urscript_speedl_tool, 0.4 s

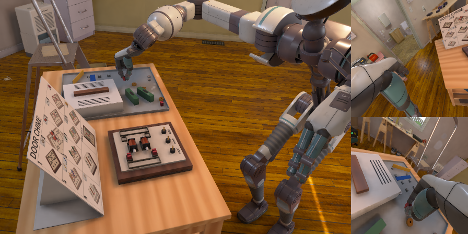R -215 667 1292, -1 100 0, -80 -1 60, 0, tips 21 45 153, 24 73 154, 9 55 79. L 325 437 494, 0 100 0, 72 0 70, 119, tips 22 14 152, 30 -130 154, 6 -130 154. Base. Camera 732, 3 57 82, 100 -5 0

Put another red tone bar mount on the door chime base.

speedl(in_tool([0.161, -0.155, -0.067, -0.02, 0.02, -0.43]), a=5) # right
rq_move(255) # right
set_thumb([0.000, 0.000, 0.000]) # right
set_index([0.000, 0.000, 0.000]) # right
set_middle([0.000, 0.000, 0.000]) # right
speedl(in_tool([0.000, 0.000, 0.000, 0.00, 0.00, 0.00]), a=5) # left
rq_move(0) # left
set_thumb([0.000, 0.000, 0.000]) # left
set_index([0.000, 0.000, 0.000]) # left
set_middle([0.000, 0.000, 0.000]) # left
set_base([0.000, 0.000, 0.000])
